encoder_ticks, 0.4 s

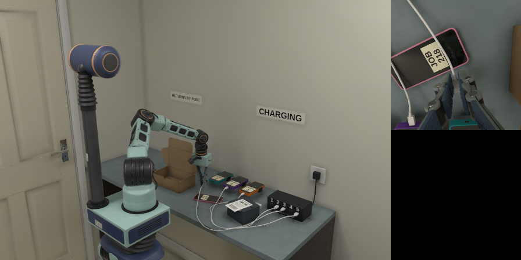R joints -52 69 -60 85 66 61 -35, 595 170 75, 7 2 -100, -22 98 0, 11. Torso joints 453. Base. Camera -755 -1059 938, 69 66 -29, 69 -73 -1
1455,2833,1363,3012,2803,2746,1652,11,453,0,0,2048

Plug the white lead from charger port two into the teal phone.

1508,2915,1348,2843,2818,2775,1866,0,452,0,0,2048
